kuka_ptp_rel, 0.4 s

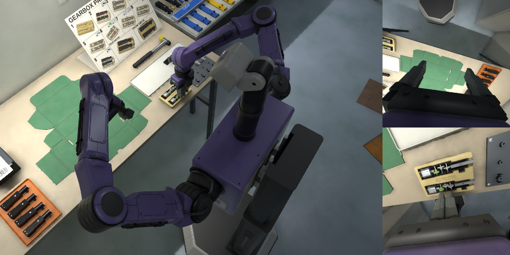R joints 111 58 59 119 -59 -80 -91, 436 -196 51, 0 13 -99, -17 -98 -13, 6. L joints 152 44 54 107 96 111 -167, 427 189 309, 0 0 -100, 0 100 0, 94. Torso joints 687. Base. Camera -108 499 1260, 29 -41 -86, -82 -57 0

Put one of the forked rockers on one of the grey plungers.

R: PTP_REL {A1 2.45, A2 6.35, A3 -1.60, A4 -2.74, A5 1.89, A6 -5.26, A7 -7.16}
R: GRIP(15.8)
L: PTP_REL {A1 -0.03, A2 -0.13, A3 0.07, A4 -0.03, A5 0.04, A6 0.00, A7 0.08}
